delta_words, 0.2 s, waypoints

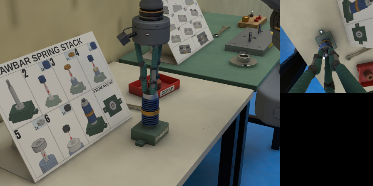R 29 473 1081, 0 100 0, -98 0 22, 18. Camera 631, 0 41 91, 100 0 0

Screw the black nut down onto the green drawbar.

R up 1 near 1 cw 1 open 16
